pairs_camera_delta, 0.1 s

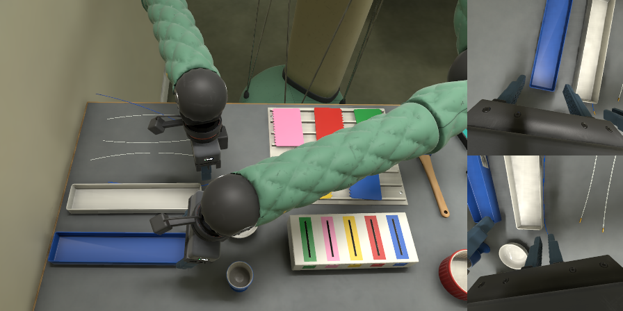R -60 32 766, -3 64 77, -22 -76 62, 14. L -92 163 687, -43 44 79, 2 -87 49, 76. Camera 1590, 1 -50 -87

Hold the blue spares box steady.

R: position x=+1 y=+15 z=+19 rotation rx=+6.8 ry=+0.8 rz=-0.4 | L: position x=-5 y=+14 z=+19 rotation rx=+0.0 ry=+0.0 rz=-0.1
